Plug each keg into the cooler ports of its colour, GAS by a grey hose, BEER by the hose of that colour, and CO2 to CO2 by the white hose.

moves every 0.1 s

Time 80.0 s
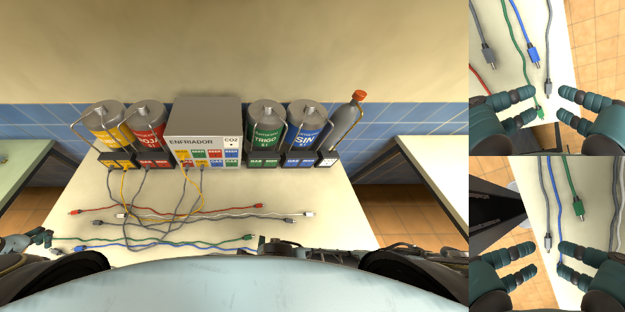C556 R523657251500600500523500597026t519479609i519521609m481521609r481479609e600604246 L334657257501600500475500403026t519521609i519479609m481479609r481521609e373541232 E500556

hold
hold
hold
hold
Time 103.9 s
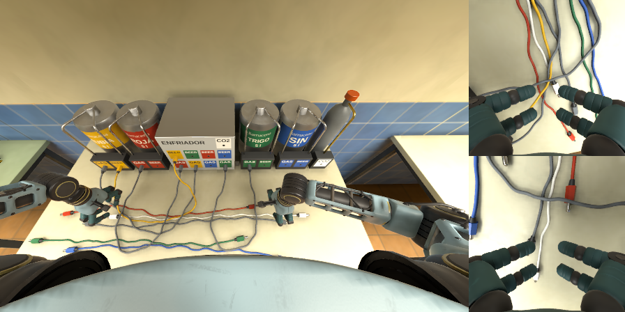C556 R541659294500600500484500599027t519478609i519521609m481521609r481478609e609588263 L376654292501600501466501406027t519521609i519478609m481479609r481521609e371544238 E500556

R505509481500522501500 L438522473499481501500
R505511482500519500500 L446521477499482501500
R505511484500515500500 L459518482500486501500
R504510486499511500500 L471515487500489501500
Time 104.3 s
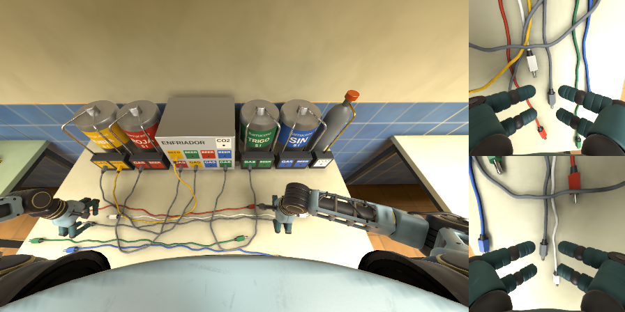C556 R542663288500600500508500600027t519478609i519521609m481521609r481478609e611589258 L356662284501600500487500401027t519521609i519478609m481479609r481521609e371546239 E500556

R503506491 L484509492500493501500
hold
hold
hold
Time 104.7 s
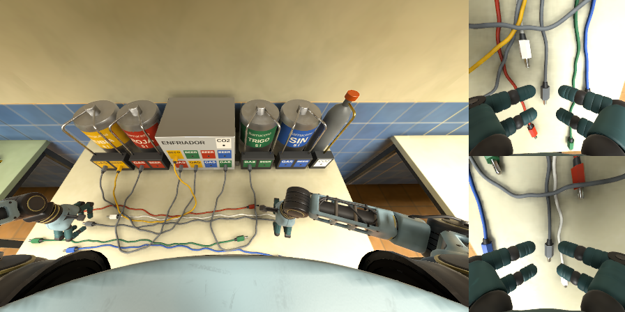C556 R543664286500600499513501599027t519478609i519521609m481521609r481478609e611589257 L352664282501600500493500400027t519521609i519478609m481479609r481521609e371548239 E500556

hold
hold
R501500499 L502499499
hold
hold
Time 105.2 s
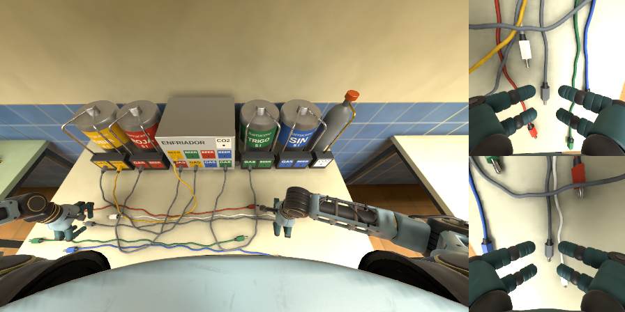C556 R543664286500600499513501599027t519478609i519521609m481521609r481478609e611589257 L352664282500600500493500400027t519521609i519478609m481479609r481521609e371548239 E500556

L502499499
R501500499
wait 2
R509505498501501500500 L501508499
R517510497 L502518500500501500500
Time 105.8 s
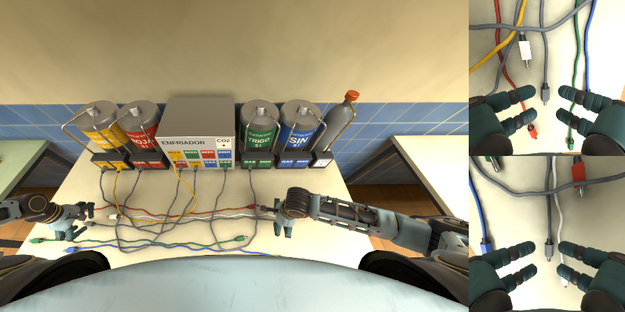C556 R543664286500600500513500599027t519478609i519521609m481521609r481478609e611589257 L352665282500600500493500400027t519521609i519478609m481479609r481521609e371549239 E500556

R526517496 L503530500
R531521495500501500500 L503536499
R531526495500502500500 L502533499
R528529495 L501525499
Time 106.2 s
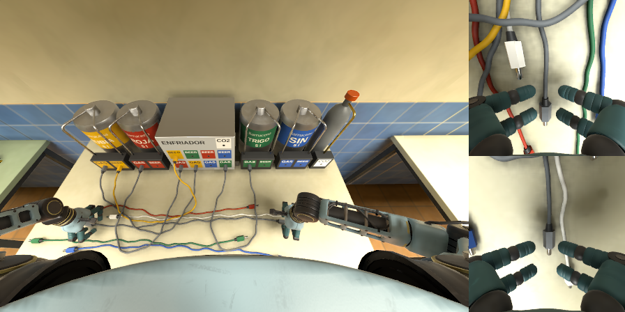C556 R554673285500600500515500599027t519478609i519521609m481521609r481479609e615585253 L353677282501600500492500400027t519521609i519478609m481479609r481521609e372558242 E500556

R518526497 L500516499
R509521498 L501510499
R498512500501500500500 L501505499
R490506502
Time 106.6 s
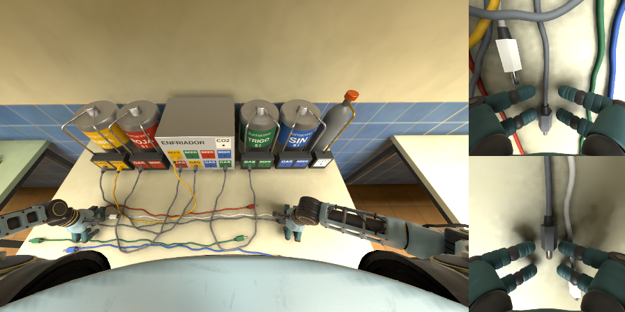C556 R556680285500600500516500599027t519478609i519521609m481521609r481478609e614586252 L352680282500600500492500400026t519521609i519479609m481479609r481521609e372562244 E500556

R481501503 Lr500501501
R477500504e488513510 Lm500500501
R474499505
R474499506
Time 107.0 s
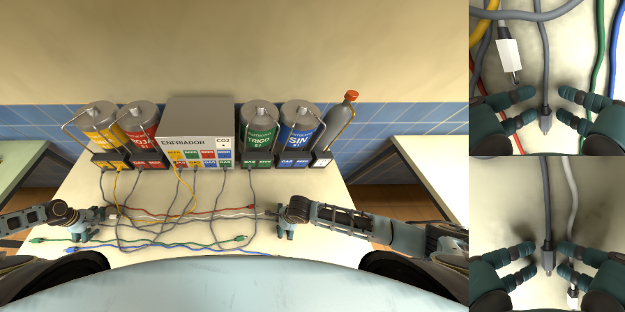C556 R548680286500600501516499599027t519478609i519521609m481521609r481479609e610590255 L352680282500600500492500400026t519521609i519479609m481479609r481521609e372562244 E500556

R478499504 Li500501501
R484500503 Lt500499501
R492503501
R496505500
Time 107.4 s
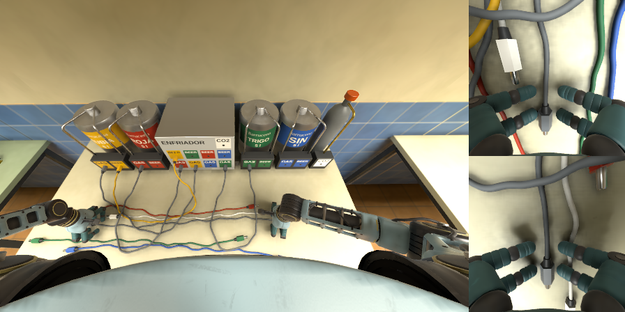C556 R543680287500600501516499599026t519479609i519521609m481521609r481479609e606594257 L353680282500600500492500400025t519521609i519479609m481479609r481521609e372562244 E500556

Lt500500501i500500501
Lm500499501
Rt500500501i500500501
Rm500500501 Li500499501r500502501
Rr500500501 Lt500501501
Rt500504501i500496501m500496501r500504501 Lt500495501i500505501m500504501r500496501
Lt500495500i500505500
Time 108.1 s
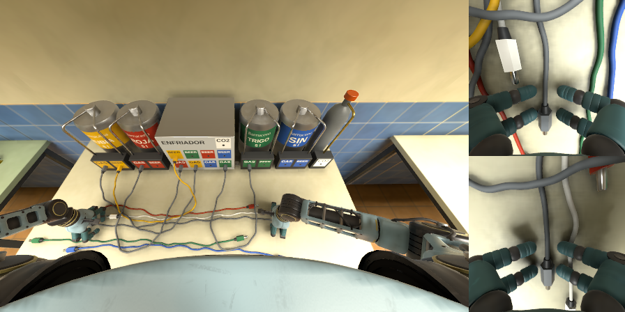C556 R543680287500600501516499599022t519481608i519520609m481519608r481481608e606594257 L352680282500600500492500400021t519519609i519481609m481480609r481520609e372562244 E500556

Rt500504501i500496501m500496501r500504501 Lm500505500r500495500
Rt500504501i500495501m500496501r500504501 Lt500495500i500505500m500505500r500495500
Rt500504501m500496501r500504501 Lt500495500i500505500m500505500r500495500
Rt500504501i500495501m500501501r500499501 Lm500499500r500501500
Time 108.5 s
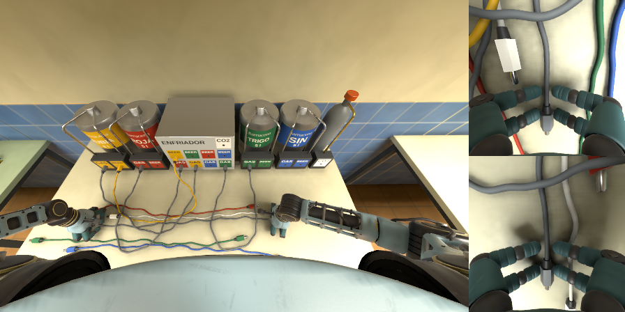C556 R543680287500600501516499599012t519486609i519515609m481516609r481484609e606594257 L353680282500600500492500400009t519512609i519487609m481484609r481516609e372562244 E500556

Rt500505500i500495500m500501500 Lt500495500i500505500
Rt500505500i500495500 Lt500495500i500505500
Rt500505500i500495500
Rt500504501i500496501 Lt500496501i500504501
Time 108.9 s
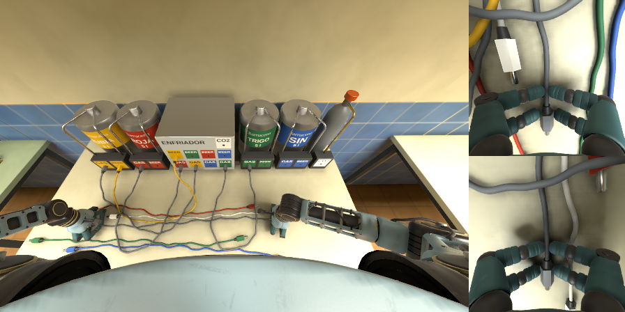C556 R543680287500600501516499599003t519491609i519510609m481517608r481483608e606594257 L353680282500600500492500400002t519509609i519490609m481483608r481517608e372562244 E500556

Rt500504501i500496501 Lt500499500i500501500m500501500r500499500
Rt500501500i500498499m500498500r500502500 Lt500497498i500505497m500506498r500494498
Rt500503497i500494496m500493497r500506497 L501503500t500495495i500509493m500510495r500490495
Rt500506495i500490493m500490494r500510494 Lt500494495i500510493m500510494r500490494
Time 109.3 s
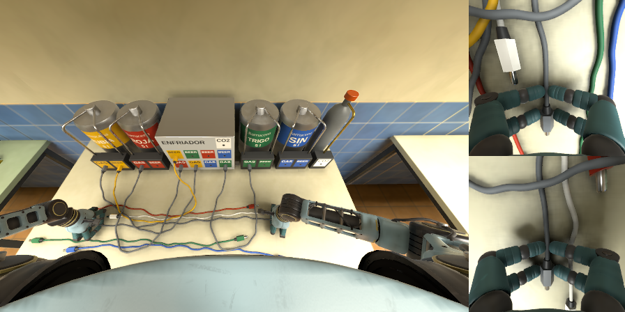C556 R543680287500600501516499599002t519491609i519510609m481516608r481484608e606594257 L353680282500600500492500400002t519508608i519490608m481485608r481516608e372562244 E500556

Ri500490493m500490494r500510494
Rr500509495 Lm500508495
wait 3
R501502500 L501500500
R499496500 L503491500
R498487501 L507480501500501500500
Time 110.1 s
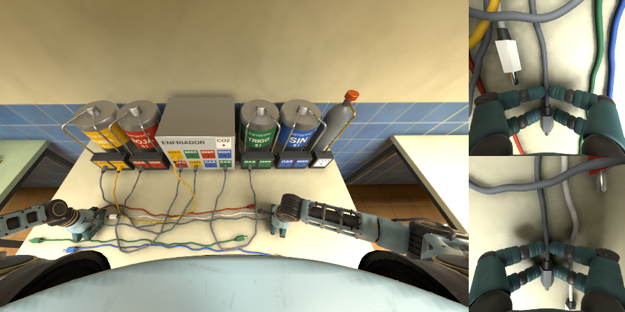C556 R543680287500600501516499599002t519492608i519510608m481516608r481485608e607594257 L353679282500600500492500400002t519508608i519490608m481485608r481515608e373562244 E500556

R495475503500499500500 L514464504500505501500
R496466506500497500500 L523454510501510500500
R499464517500490500500 L536454522501519500500
R503468529500483500500 L546459534501526500500
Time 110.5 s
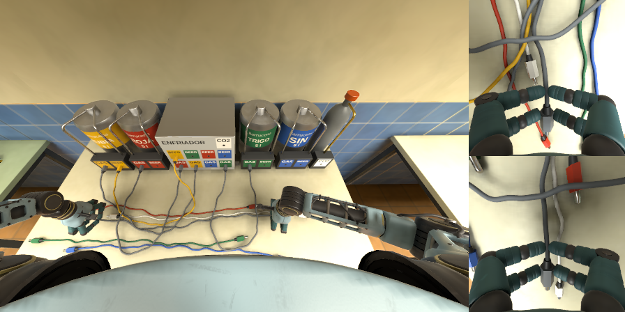C556 R542669291500600501509499600002t519492608i519510608m481516608r481485608e608592259 L362665287500600501478501403001t519508608i519490608m481485608r481515608e371550240 E500556

R506477537500477499500 L552464543500529500500
R508486538500475499500 L554465547500529500500
R509492535500474499500 L556466547501527500500
R509495532501474500500 L557466544501526500500
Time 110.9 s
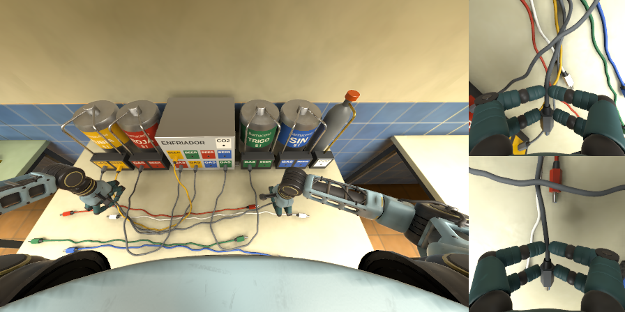C556 R544663303501600501480500598002t519492608i519510608m481516608r481485608e607589264 L380653303499600501446501416001t519508608i519490608m481485608r481515608e371551241 E500556

R508497529501474500500 L560468540501526500500
R508499528501474500500 L564471537501525500500e505525524
R508500526501474499500 L569475532501525500500e508528529
R508500525501474499500 L572478529501524501500e511528534
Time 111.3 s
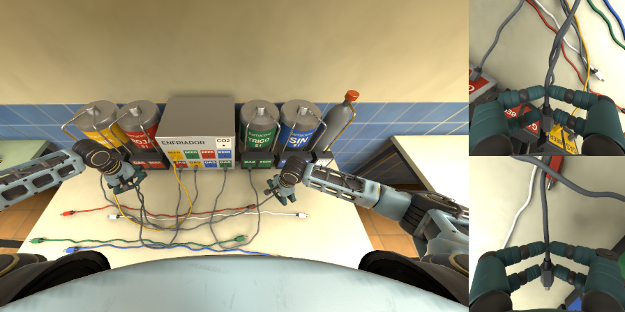C556 R546663313501600501450499587002t519492609i519510609m481516608r481485608e606587269 L402643316499600502423501436001t519508608i519490608m481485608r481515608e373558248 E500556

R509500522501474500500 L575482523501523501500
R510499520501474500500 L576485519501522500500
R512499517501474500500 L577488515500522500500
R512499516501474499500 L578489512500522500500
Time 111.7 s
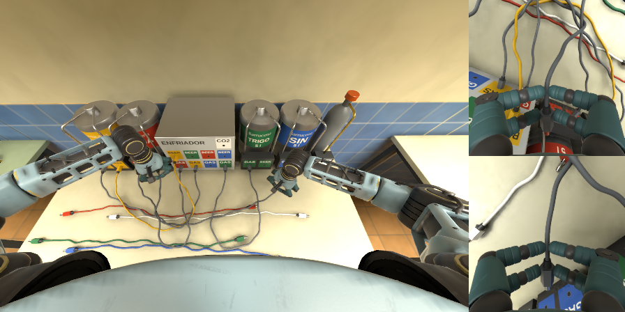C556 R549663321500600502426499567002t519492609i519510609m481516608r481485608e605585272 L428638323499600503409500459001t519508608i519491608m481485608r481515608e379569261 E500556

R512500514501474499500 L579491512501521500500
R513500512501474499500e501492507 L578495511501521500500
R513500511500474500500 L572510511501519500500
R514501510500474500500 L564528509500518500500
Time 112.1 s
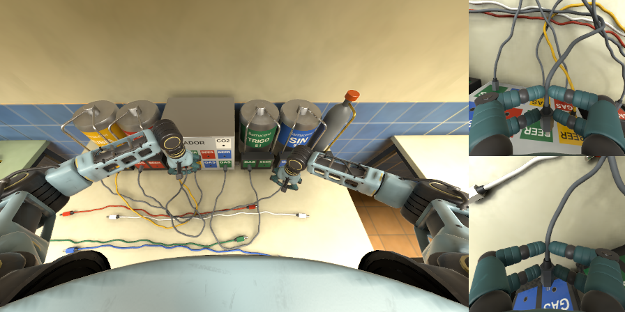C556 R554663325501600503409499541002t519492609i519510609m481516608r481485608e606583274 L454639327499600503402500482001t519508608i519490608m481485608r481515608e392579277 E500556

R514504510500474500500 L549549508501514499500
R515508510501475499500 L535563505501510499500
R515511511501476499500 L523567504501507499500e530522505
R515514511501479499500 L517563502501506500500
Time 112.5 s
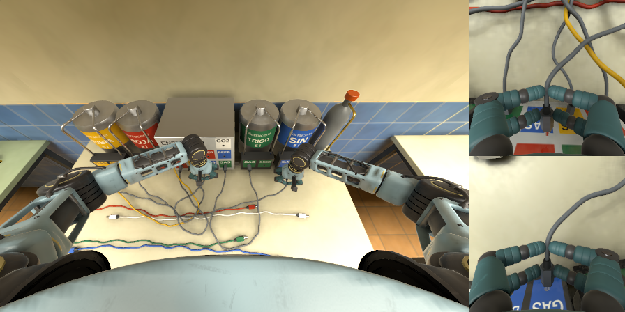C556 R559666329500600504401500512002t519492609i519510609m481516608r481485608e606582274 L466659330500600503400500495001t519508608i519490608m481485608r481515608e405588282 E500556

R513516509500483499500 L512550502
R511516507500488499500 L508537500501503500500
R506510504 L503521500
R503504501501497500500
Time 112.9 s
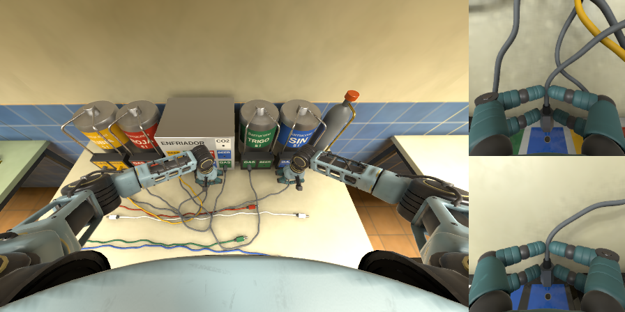C556 R562671332500600503400500499002t519492609i519510609m481516608r481485608e604583275 L469671330499600504400499499001t519508608i519490608m481485608r481515608e412592283 E500556

hold
hold
R500499499500500500500 L500500499
L500500499
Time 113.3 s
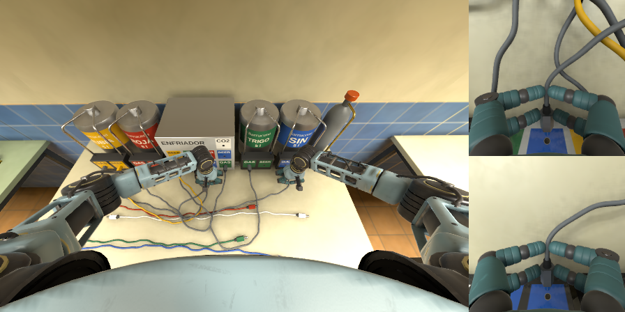C556 R562671332500600504400500498002t519492609i519510609m481516608r481485608e604583275 L469672330500600504400500499001t519508608i519490608m481485608r481515608e412593283 E500556

R500500500 L500500500
R500500504 L500500503
R499499509 L499500507
R499499511500499500500 L500500509
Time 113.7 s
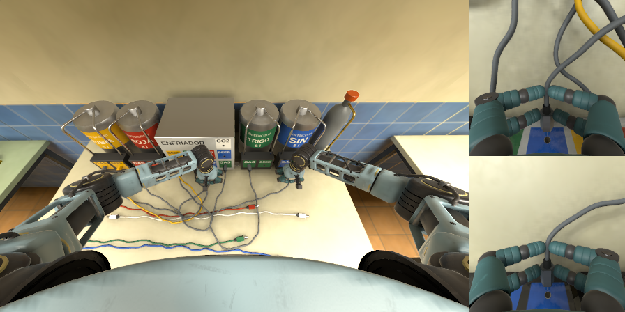C556 R562672334500600504400500499002t519491609i519510609m481516608r481485608e603583276 L469672332500600504400500499001t519508608i519491608m481485608r481515608e413593283 E500556

R500499511 L500500509
R501500509 L500499509
R500499508 L500499508
R500499508 L499499508
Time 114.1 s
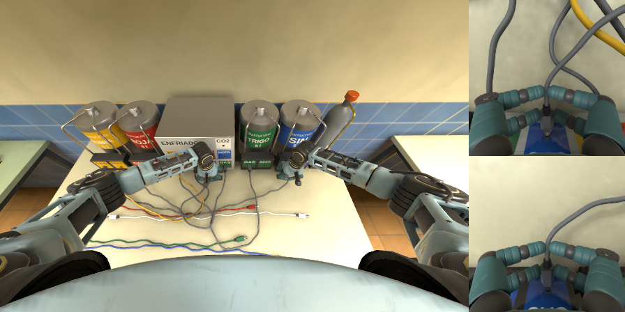C556 R562672337500600504400500498002t519491609i519510609m481516608r481485608e601583278 L469672335500600504400500499001t519508608i519491608m481485608r481515608e415592284 E500556

R500499508 L499499508
R500499508 L499499508
R500499509 L500500509
R500499511 L500500510
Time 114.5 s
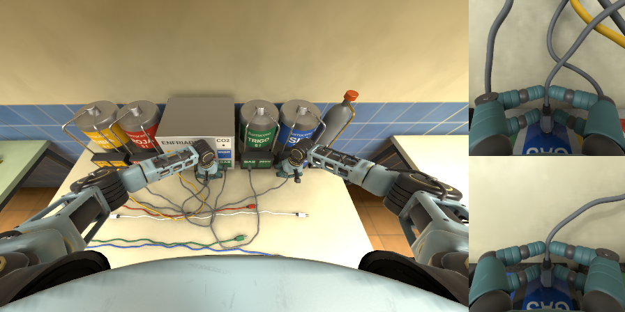C556 R562671341500600504400500498002t519492609i519510609m481516608r481485608e600584281 L469672339500600504400500499001t519508608i519491608m481485608r481515608e416592287 E500556

R500500509 L500500510
R500499507
hold
hold
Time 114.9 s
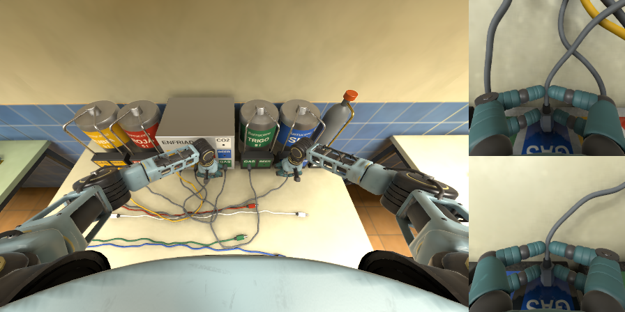C556 R562671342500600504400500498002t519492609i519510609m481516608r481485608e599584282 L469672340500600504400500499001t519508608i519491608m481485608r481515608e417592288 E500556

hold
R500500507t500510492i500485488m500486490r500514490 L499500506t500490493i500514489m500514491r500486491
Rt500514487i500479480m500480482r500520482 L499500507t500486488i500520481m500520483r500480483
R500499510m500479482 L499500509r500480482
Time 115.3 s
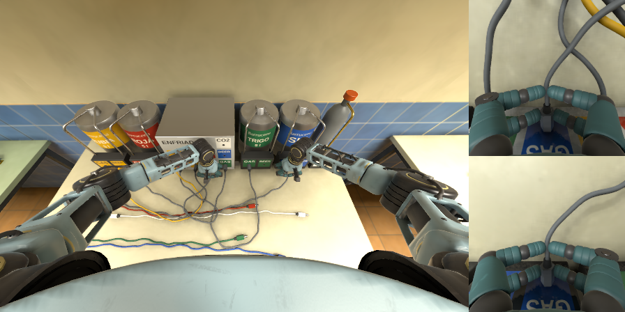C556 R562672342500600504400500498001t519492609i519509608m481515608r481486608e598584283 L469672340500600505400500499001t519508608i519491608m481486608r481515608e417592288 E500556

R500499512 L499500511i500520480r500480482
R499499514 L499500513
R500500512 L499500513m500519483
R500499512 L500500511
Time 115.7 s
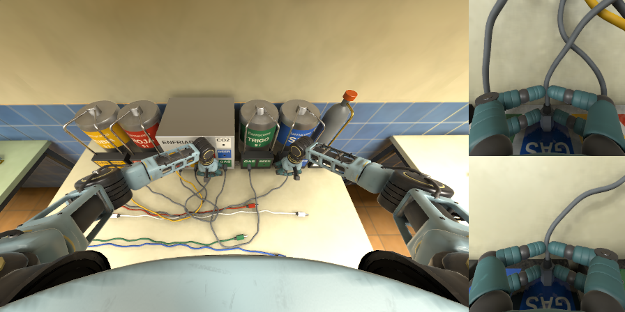C556 R562671344500600504400500498001t519492608i519509608m481515608r481486607e597584284 L469671342500600505400500499000t519508608i519491608m481486607r481515608e418592290 E500556

hold
R500500508 L500501507
R500500505 L500501504
R500500504 L500501503
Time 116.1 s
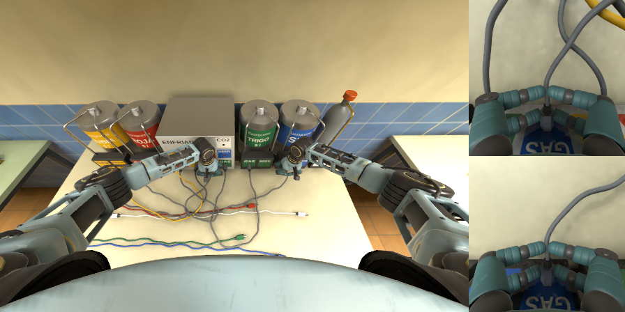C556 R562671344500600504400500498001t519492608i519509608m481515608r481486607e598584283 L469671342500600505400500499000t519508608i519491608m481486607r481515608e418592289 E500556

hold
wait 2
Rt500512489i500482483m500481484r500518485 L500501503t500488489i500518483m500517485r500481484
R500500504t500503495i500493492m500490492r500509493 Lt500498495i500508492m500509493r500490493
Rt500491500i500507500m500501500r500497500 Lt500509500i500494500m500497500r500501500
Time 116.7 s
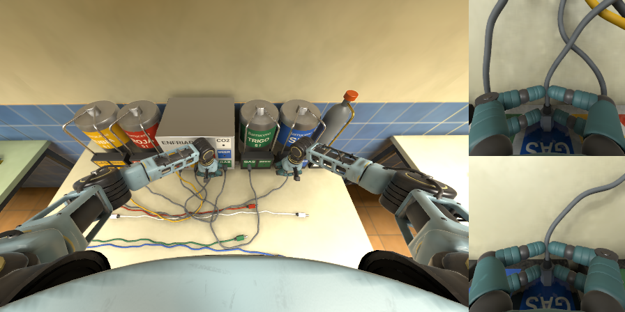C556 R562671343500600504400500498002t519491608i519509608m481515608r481486608e598584282 L469671341500600505400500499001t519509607i519491607m481486608r481515608e418592288 E500556

R500500505t500487501i500512501m500506502r500493502 Lt500513501i500488501m500493501r500506501
Rt500486502i500514502m500507502r500493502 Lt500514502i500485502m500492501r500506501
R500500501t500493501m500506501r500494501 L500501501499501500500t500509502i500490502m500493502r500506502
Ri500504500m500503500r500497500 L500499497t500503501i500496501m500497501r500503501
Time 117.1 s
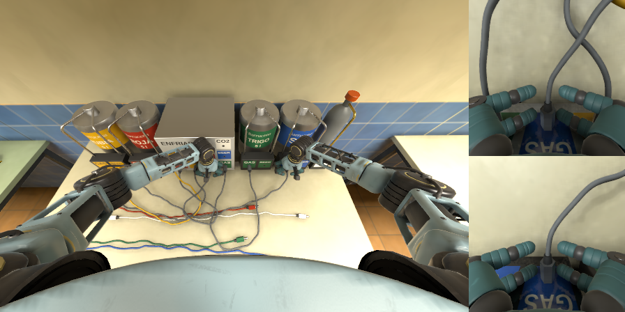C556 R562671342500600504400500498027t519478609i519522609m481522609r481479609e598584280 L469672340500600504400500499028t519523609i519479609m481478609r481521609e418592286 E500556

R500498494r500499500 Lt500499500m500500501r500501500
R500498495500500500500i500499500m500499500r500501500 L499498495m500501500
R500498496 L499498496r500499500
R499492497 L499490495
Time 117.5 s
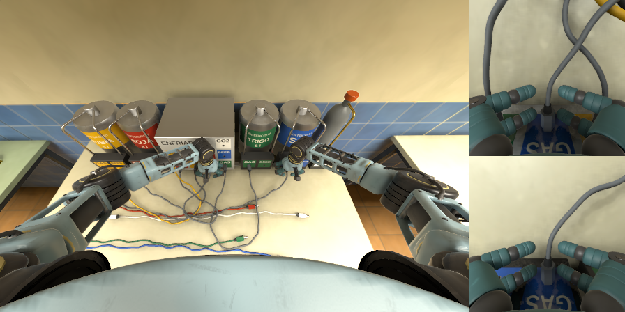C556 R562671342500600504400500498027t519478609i519521609m481521609r481479609e599584281 L469671339500600504400500500026t519521609i519479609m481478609r481521609e417592286 E500556

R499485494 L498479493500499500500
R498476487500503500500 L493464487500496500500
R497472478500507500500 L487453481500492499500
R495475469499514500500 L479445475500487499500
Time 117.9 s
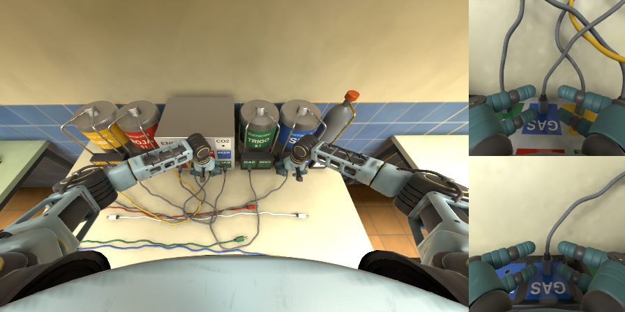C556 R561663337500600504400500503027t519478609i519521609m481521609r481479609e603581278 L466659335500600504400500494026t519521609i519479609m481478609r481521609e410589284 E500556

R493481464499520501500 L471442471499482499500e457479486
R492488468499524501500e513494488 L459446471499477500500
R492493475499526501500 L447455473498472500500
R493496484499526501500 L436471478498469500500
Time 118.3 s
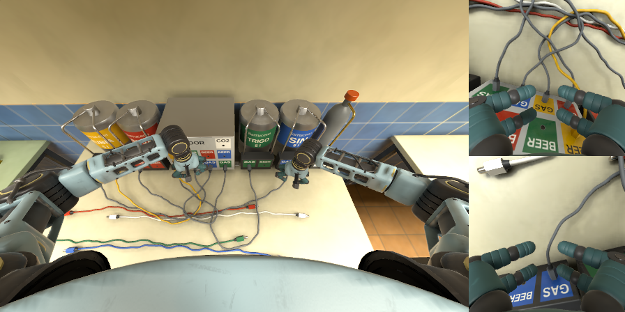C556 R559659327500600503405499530027t519478609i519521609m481521609r481479609e608579273 L452641326500600504406501467026t519521609i519479609m481478609r481521609e394581278 E500556

R493497488499526501500 L428485482498467499500
R493497490499525501500 L424495484499466499500
R494497490499525500500 L423501485499465499500
R494498489499525500500 L424505484499466500500
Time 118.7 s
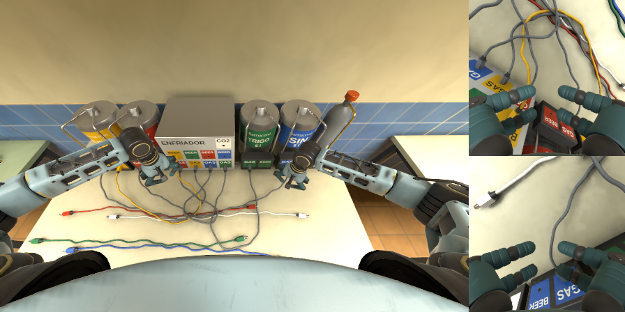C556 R557658324501600502418499558027t519478609i519521609m481521609r481479609e609580272 L427639320500600503427502432026t519521609i519479609m481478609r481521609e380572262 E500556

R494498488499525501500 L425509482499466500500
R494498487499525501500 L427514480499467500500
R495498486499526501500 L428518479499468500500
R494498484499526501500 L429522478499469500500
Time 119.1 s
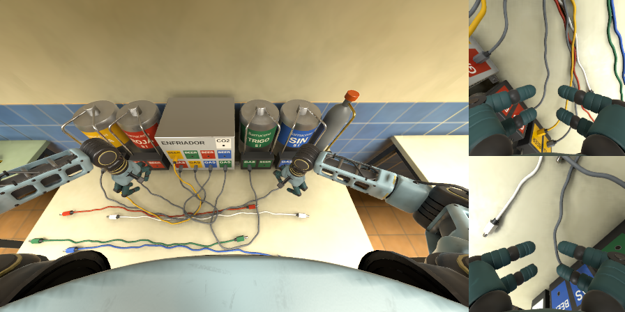C556 R555658320500600501440499580027t519478609i519521609m481521609r481479609e610581270 L402645314500600502459501409026t519521609i519479609m481478609r481521609e373561250 E500556

R494498483500525501500 L430524477499469500500
R494498481500525500500 L432526476499469500500
R494498480500525500500 L433525476500470500500
R494499480499523501500 L437521477500472500500
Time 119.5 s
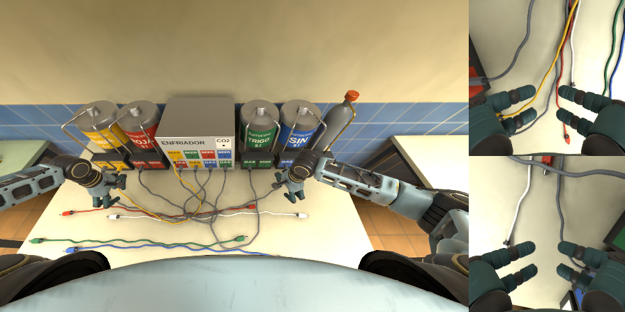C556 R553657313500600501466499594027t519478609i519521609m481521609r481479609e611582268 L378654306501600501494501400026t519521609i519479609m481478609r481521609e372555244 E500556

R494499481499521501500 L443516480500474500500
R495499482499516501500 L455509484500479500500
R496499485500512500500 L467504487500484500500
R498500490500507500500 L482500493500491501500
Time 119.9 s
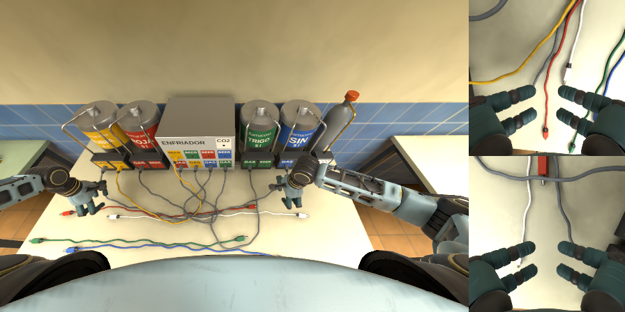C556 R551657308499600501485499599027t519478609i519521609m481521609r481479609e612582265 L363657301501600501519500402026t519521609i519479609m481478609r481521609e372553242 E500556

L492499496
hold
L501499499500500500500
hold
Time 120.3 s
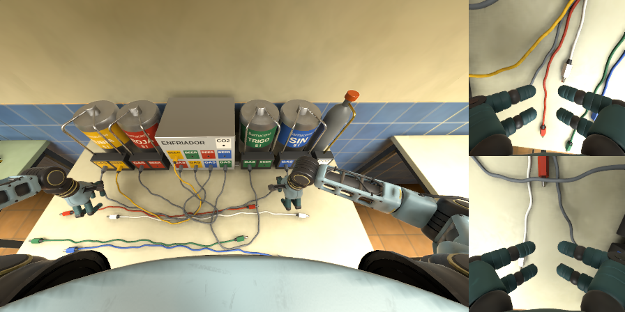C556 R550657307499600500487500599027t519478609i519521609m481521609r481479609e612583265 L361657300501600500521500402026t519521609i519479609m481478609r481521609e371553242 E500556

hold
B500501500
B499507500
B497519500
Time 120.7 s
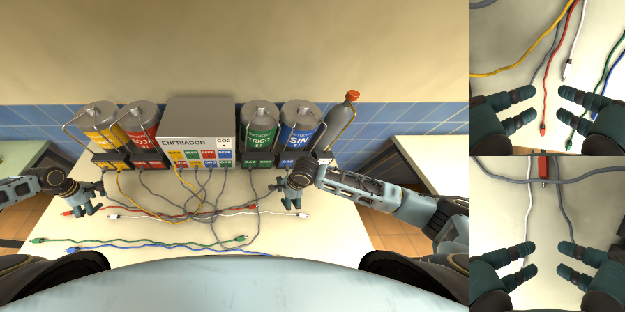C556 R550657307499600500487500599027t519478609i519521609m481521609r481479609e611582265 L361657300500600500521500402026t519521609i519479609m481478609r481521609e371553242 E500556

B495533500
B493545500
B492552501
B492554501
